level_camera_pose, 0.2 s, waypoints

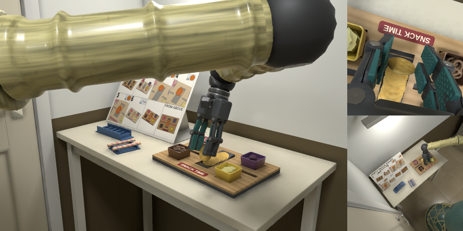R 85 341 865, -28 93 -23, -67 -1 75, 45. Base. Camera 417, 0 27 96, 100 0 0
R521585466472593477433499575045 B500500500

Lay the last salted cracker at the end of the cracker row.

R521588467473594477433499575041
